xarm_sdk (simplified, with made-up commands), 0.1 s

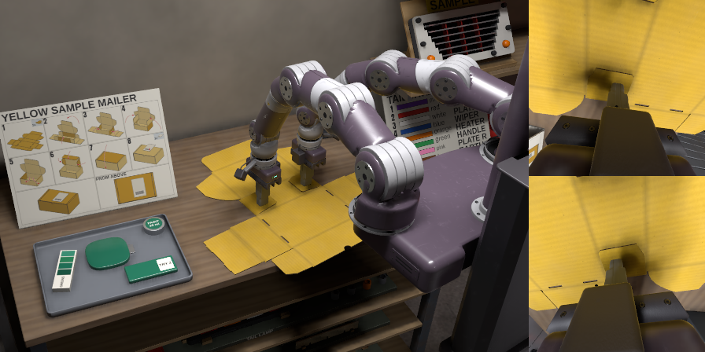R 546 -14 872, 0 0 -100, 100 5 0, 0. L 536 141 874, -1 0 -100, -100 -6 1, 0. Base. Camera -667 990 2050, 65 -46 -60, -56 -83 3
right.set_servo_cartesian([545.7, -14.1, 872.2, -180.0, 0.2, 92.8])
right.set_gripper_position(0)
left.set_servo_cartesian([535.8, 141.3, 873.6, 179.7, -0.1, -86.8])
left.set_gripper_position(0)
base.move(0.0, 0.0, 0.0)

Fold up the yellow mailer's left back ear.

right.set_servo_cartesian([545.7, -15.5, 900.6, -179.9, 0.3, 92.8])
left.set_servo_cartesian([535.8, 145.8, 903.9, 179.7, -0.1, -86.7])
base.move(0.1, 0.1, 0.0)
